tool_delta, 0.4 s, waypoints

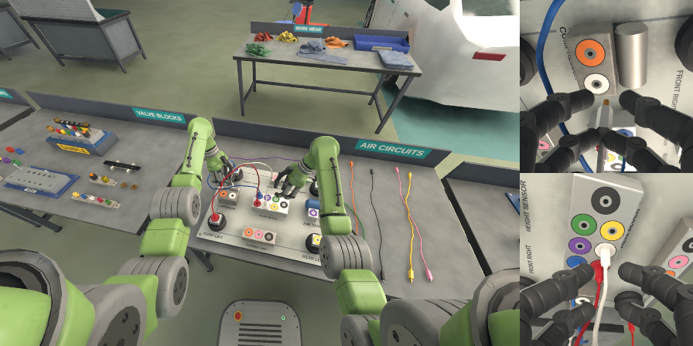R 84 636 420, -46 89 -3, 6 0 -100, 19, tips 19 -17 147, 18 18 147, -18 18 147, -18 -18 147. L -141 664 490, 28 94 -18, 37 6 93, 19, tips 18 17 147, 18 -18 147, -18 -12 147, -18 5 144. Base. Camera 809, 0 78 63, 100 0 0

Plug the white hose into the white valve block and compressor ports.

R499500500500500500499t500500500i500500500m500500500r500500500 L507487526500500500499t500500500i500500500m500514494r500485492 B500500500
